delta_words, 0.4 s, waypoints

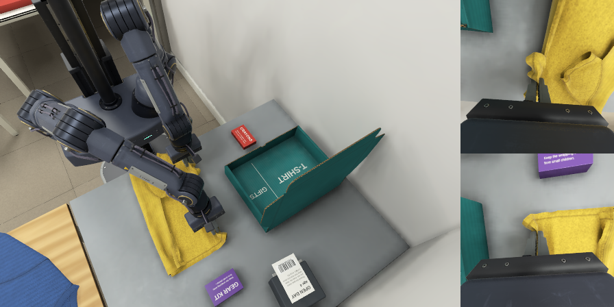R -48 947 273, 27 93 -23, -84 11 -53, 3. L -150 928 514, 2 100 0, -85 2 -53, 4. Base. Camera 985, 0 86 51, 100 0 0

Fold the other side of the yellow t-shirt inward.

R left 15 up 7 near 9 tipaway 3 ccw 2 tipright 5 close 2 L left 28 up 13 near 16 tipleft 1 close 3
